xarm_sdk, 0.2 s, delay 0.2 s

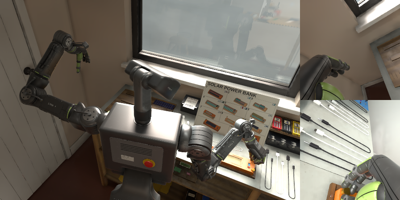R 282 -544 47, -1 -3 -100, -44 -90 3, 6, tips 15 36 124, 24 58 125, 6 56 124, -10 43 56, -22 42 51. L 402 446 394, 0 0 -100, -100 0 0, 96, tips 15 12 123, 21 -106 124, 4 -106 125, -13 -107 122, -28 -104 102. Base. Camera -556 -154 1006, 77 17 -62, 24 -97 3
right.set_servo_cartesian([282.1, -544.1, 46.7, 178.3, -0.4, -25.8])
right.set_gripper_position(51)
right.move_thumb(15.3, 36.4, 123.8)
right.move_index(24.0, 58.5, 125.4)
right.move_middle(6.4, 56.0, 124.1)
right.move_ring(-10.1, 43.1, 56.1)
right.move_little(-21.7, 41.6, 50.5)
left.set_servo_cartesian([401.9, 446.4, 394.2, 179.9, -0.1, -90.0])
left.set_gripper_position(850)
left.move_thumb(15.1, 12.0, 123.1)
left.move_index(21.1, -105.6, 124.2)
left.move_middle(4.0, -106.2, 125.3)
left.move_ring(-12.5, -106.9, 121.5)
left.move_little(-28.1, -104.4, 102.2)
base.move(0.0, 0.0, 0.0)

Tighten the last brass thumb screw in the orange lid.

right.set_servo_cartesian([282.7, -544.7, 48.3, 178.3, -0.4, -34.7])
right.set_gripper_position(0)
right.move_thumb(20.7, 59.6, 113.7)
right.move_index(20.7, 43.2, 119.3)
right.move_middle(6.0, 50.9, 121.4)
right.move_ring(-10.5, 42.7, 55.9)
right.move_little(-21.3, 41.6, 50.5)
left.set_servo_cartesian([401.5, 446.3, 394.3, 179.9, -0.1, -90.0])
base.move(0.1, -0.1, 0.0)
